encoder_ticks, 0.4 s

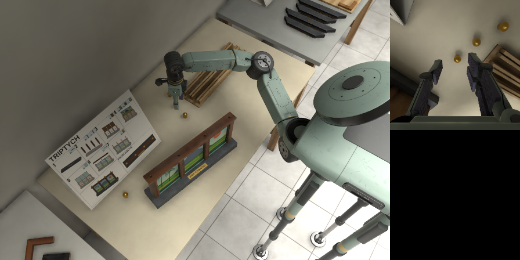R joints 36 109 -80 85 -72 102 21, 761 82 132, -1 -1 -100, 51 -86 0, 46. Torso joints 607. Base. Camera 154 764 1360, 32 -42 -85, -80 -60 0
2459,3285,1138,3010,1232,3206,2291,46,607,0,0,2048

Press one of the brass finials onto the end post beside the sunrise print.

2466,3237,1072,2955,1178,3150,2345,46,607,0,0,2048
